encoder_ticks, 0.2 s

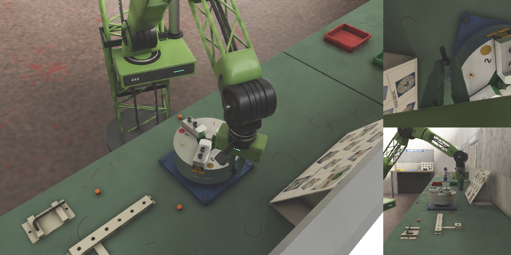R joints -3 37 84 0 59 47, 932 47 128, 0 0 -100, -69 -73 0, 12. Torso joints 567. Base. Camera 1388 -256 838, -65 25 -72, 34 94 2
2013,2472,3004,2045,2714,2578,12,567,0,0,2048

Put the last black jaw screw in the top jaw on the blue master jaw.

2014,2473,3003,2047,2714,2576,0,567,-7,16,2093
